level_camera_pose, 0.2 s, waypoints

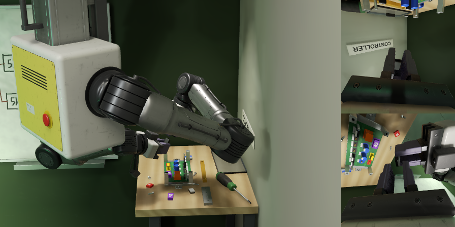R -15 691 1711, -41 91 -8, -67 -37 -64, 20. L -41 740 1696, 68 37 64, -61 -21 77, 15. Base. Camera 884, -1 34 94, 100 2 0
R496673678459591492433463436020 L490685674568537564439479577015 B500500500

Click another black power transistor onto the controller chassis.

R495676677458590492433463436020 L490685674568537564439479577010
